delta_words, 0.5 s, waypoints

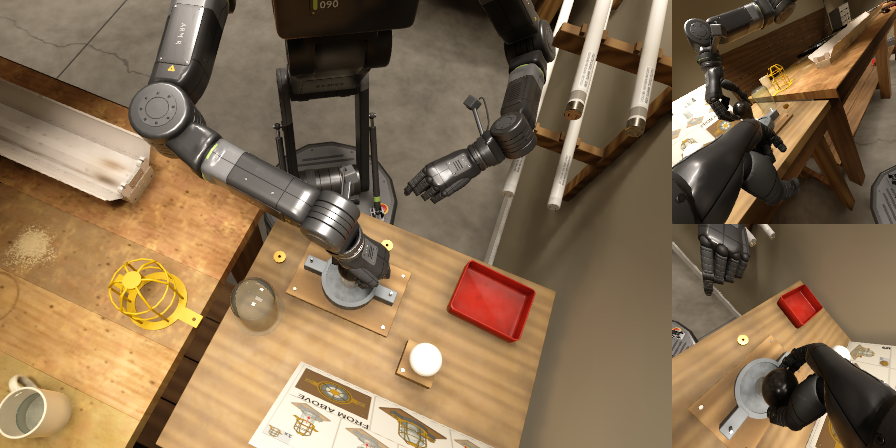R 68 832 283, -26 96 5, 95 26 -19, 52, tips 15 13 124, 24 80 126, 6 80 125, -10 43 56, -22 42 51. L 218 888 484, -35 94 0, 81 31 50, 27, tips 15 -18 124, 16 -76 125, 6 -44 74, -10 -40 66, -22 -39 60. Base. Camera 947, 4 91 40, 100 -4 0

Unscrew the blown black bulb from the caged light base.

R left 1 away 1 ccw 55 close 15t501518498i499490499m500491498r500500500l501499501 L right 0 open 1i500500500m500500500r500500500l501500499 B500500500
